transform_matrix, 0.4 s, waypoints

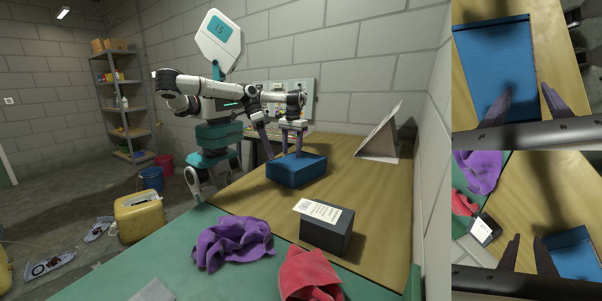R 516 -147 156, 46 -4 -89, -61 71 -35, 30. L 468 86 90, 1 0 -100, -99 11 -1, 65. Base. Camera 959 -747 437, -72 61 -32, 66 75 -6
right matrix: -0.646 -0.611 0.457 0.516 -0.701 0.712 -0.038 -0.147 -0.302 -0.345 -0.888 0.156; gripper: 0.030
left matrix: -0.114 -0.993 0.010 0.468 -0.993 0.114 0.000 0.086 -0.001 -0.010 -1.000 0.090; gripper: 0.065
base: 0.000 0.000 0.000

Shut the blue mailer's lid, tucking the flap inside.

right matrix: -0.430 -0.691 0.581 0.523 -0.863 0.504 -0.040 -0.177 -0.265 -0.519 -0.813 0.152
left matrix: -0.118 -0.993 0.004 0.468 -0.993 0.118 0.003 0.087 -0.003 -0.003 -1.000 0.108; gripper: 0.030
base: 0.001 0.000 0.000
